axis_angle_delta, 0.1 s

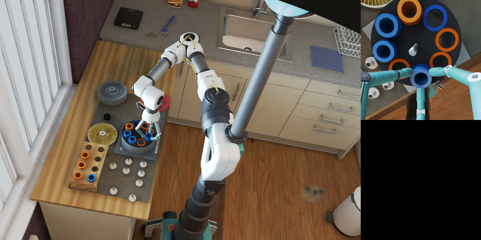R 279 -276 114, 0 0 -100, -95 -31 0, 32, tips 0 -22 199, 19 12 199, -19 11 199. Base. Camera 388 828 1610, -14 -62 -77, -99 5 14

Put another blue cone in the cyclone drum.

position: 0.0 -0.1 -1.0; rotation: 0.03 -0.94 -0.34 0.1; gripper: 1.8; thumb: 0.0 0.2 -0.1; index: -0.2 -0.1 0.0; middle: 0.2 -0.1 0.0
base: 0.0 0.0 0.0
